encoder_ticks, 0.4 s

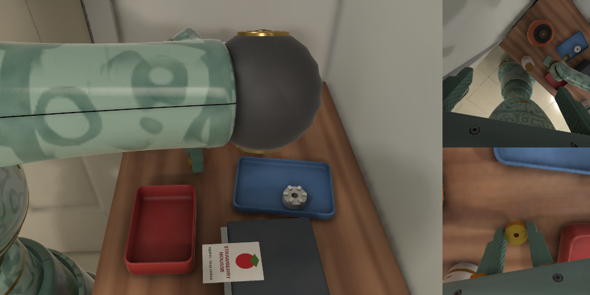R joints 93 25 -114 104 -124 79 -100, 425 -95 835, 0 0 -100, -35 -94 0, 28. L joints 156 -3 -147 29 -126 -162 93, 484 134 1420, 7 0 -100, 0 -100 0, 110. Torso joints 322. Camera 205 -538 1339, 38 61 -69, 84 -54 -1
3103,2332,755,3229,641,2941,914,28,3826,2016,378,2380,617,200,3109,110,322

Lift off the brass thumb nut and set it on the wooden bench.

3093,2329,751,3221,635,2933,916,22,3826,2016,378,2380,616,200,3109,110,322
